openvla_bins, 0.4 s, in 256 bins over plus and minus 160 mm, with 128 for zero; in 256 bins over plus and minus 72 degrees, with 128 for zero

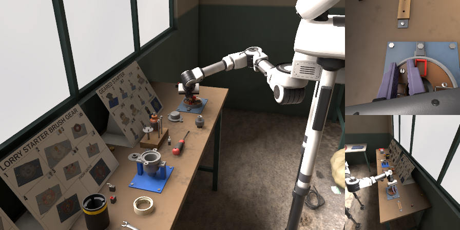R 96 -108 1810, 7 34 94, 100 0 -7, 16. Base. Camera 793, -3 -88 -47

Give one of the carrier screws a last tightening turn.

127 117 122 128 129 129 41 128 128 128
